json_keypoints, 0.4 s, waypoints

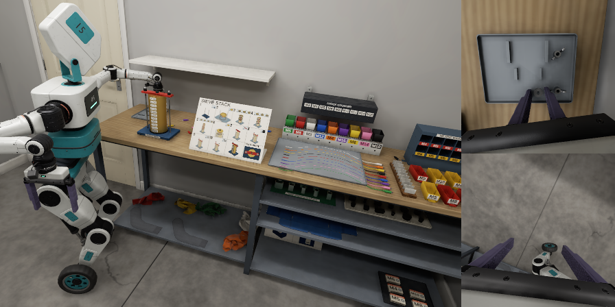R 131 -521 37, 0 0 -100, -99 13 0, 128. L 399 578 16, -1 0 -100, 28 96 0, 34. Base. Camera 623 -1436 750, 14 88 -46, 99 -12 7
{"right": {"points": [131.1, -520.6, 157.2, 204.1, -530.3, 36.9, 57.3, -511.2, 37.4]}, "left": {"points": [399.3, 578.1, 136.1, 406.0, 604.0, 16.0, 391.2, 552.4, 16.1]}, "base": [0.0, 0.0, 0.000]}

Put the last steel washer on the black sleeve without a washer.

{"right": {"points": [131.3, -520.4, 157.7, 204.0, -530.0, 37.3, 57.2, -511.2, 38.1]}, "left": {"points": [399.1, 578.1, 136.1, 403.1, 593.4, 16.1, 394.3, 563.0, 16.2]}}
